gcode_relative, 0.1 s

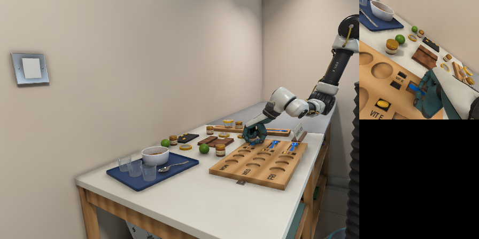R 410 -434 13, 9 1 -100, 16 -99 0, 0, tips 18 36 106, 19 55 107, 6 44 69, -10 41 61, -21 40 55. Base. Camera 1246 34 316, -66 -73 -18, -73 68 -7

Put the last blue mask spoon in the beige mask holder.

G91 G1 X0.0 Y0.0 Z0.0 A0.0 B0.0 C0.0 S0.5
M100 (thumb) 0.0 -1.8 0.4
M100 (index) -0.1 1.9 0.7
